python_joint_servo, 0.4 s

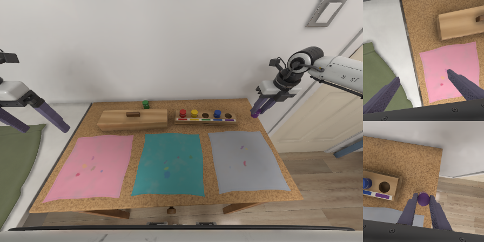R joints 89 54 -94 83 -94 76 -154, 565 -354 870, 17 1 -98, 5 -100 -1, 31. L joints -26 109 23 101 106 -83 18, 404 458 954, 0 0 -100, 0 -100 0, 128. Torso joints 332. Base. Head 0 50. Camera 147 0 1297, 64 0 -77, 0 -100 0
right.servo_j([1.552, 0.948, -1.645, 1.441, -1.643, 1.321, -2.681])
right.gripper.move(0.031)
left.servo_j([-0.462, 1.896, 0.410, 1.764, 1.843, -1.446, 0.315])
left.gripper.move(0.128)
torso.move(0.332)
base.move(0.000, 0.000, 0.000)
head.move(-0.001, 0.874)

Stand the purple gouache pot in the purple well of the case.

right.servo_j([1.570, 0.853, -1.632, 1.477, -1.658, 1.361, -2.550])
right.gripper.move(0.028)
head.move(0.002, 0.873)
